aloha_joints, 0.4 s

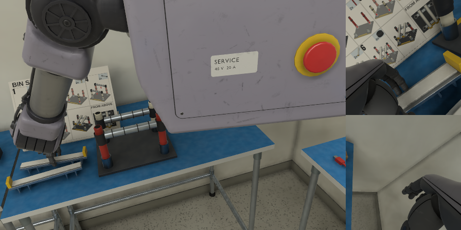R joints 26 0 90 153 85 -159, 606 -246 1099, -6 -19 -98, 86 -50 4, 96, tips 15 -12 123, 26 105 124, 5 106 125, -16 106 122, -40 102 103. L joints 17 32 46 48 -35 -25, 485 579 889, -1 0 -100, -99 -13 1, 40, tips 15 -19 124, 23 -74 125, 5 -75 125, -11 -40 66, -27 -38 59. Torso joints 680. Base. Camera -366 105 1558, 85 1 -53, -5 -99 -9
[0.302, 0.553, 0.809, 0.840, -0.614, -0.441, 0.42, 0.015, -0.019, 0.124, 0.023, -0.074, 0.125, 0.005, -0.075, 0.125, -0.011, -0.040, 0.066, -0.027, -0.038, 0.059, 0.452, 0.002, 1.572, 2.665, 1.481, -2.767, 1.00, 0.015, -0.012, 0.123, 0.026, 0.105, 0.124, 0.005, 0.106, 0.125, -0.016, 0.106, 0.122, -0.040, 0.102, 0.103, 0.680, 0.000, 0.000, 0.000]

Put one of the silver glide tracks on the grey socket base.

[0.326, 0.544, 0.760, 0.855, -0.595, -0.481, 0.34, 0.016, -0.021, 0.124, 0.023, -0.071, 0.125, 0.005, -0.072, 0.125, -0.011, -0.040, 0.066, -0.027, -0.038, 0.059, 0.451, 0.002, 1.573, 2.666, 1.481, -2.768, 1.00, 0.015, -0.012, 0.123, 0.026, 0.105, 0.124, 0.005, 0.106, 0.125, -0.016, 0.106, 0.122, -0.040, 0.102, 0.103, 0.680, 0.000, 0.000, 0.000]
